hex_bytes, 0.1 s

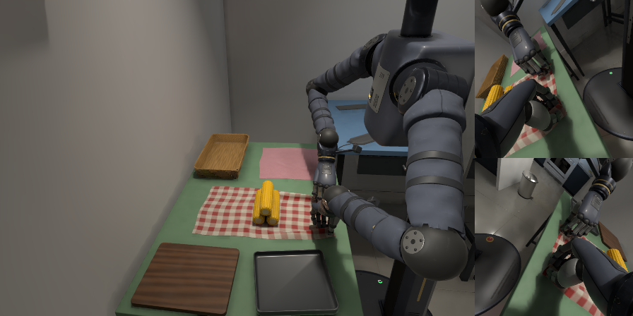R 289 698 937, 0 100 -1, -23 -1 -97, 9, tips 16 37 122, 21 59 124, 4 63 124, -12 61 122, -28 62 109. L 254 698 785, 0 100 1, -7 1 -100, 11, tips 16 -36 122, 21 -59 123, 4 -64 124, -13 -61 121, -28 -63 109. Camera 711, -2 48 88, 100 5 0

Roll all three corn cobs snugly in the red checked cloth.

7FD80A802800800800EF68008008008008008008008008008008008007FF7EC8007FE7F97FF800800800E96800800800800800800800800800800819800800800800
